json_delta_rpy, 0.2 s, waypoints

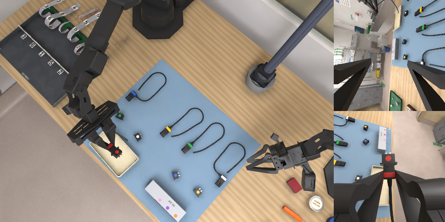R 550 -188 1034, 22 58 -78, 95 5 31, 19. L 314 144 1041, 80 -43 -41, -47 -2 -88, 66. Camera 521 10 1817, -20 -18 -96, -69 73 0

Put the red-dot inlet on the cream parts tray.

{"right": {"position": {"x": 6.0, "y": -4.3, "z": -30.1}, "rotation": {"roll": -2.7, "pitch": 6.4, "yaw": 1.3}, "grip": 0.13}, "left": {"position": {"x": 0.0, "y": -0.1, "z": 0.1}, "rotation": {"roll": 0.1, "pitch": 0.0, "yaw": 0.0}}}
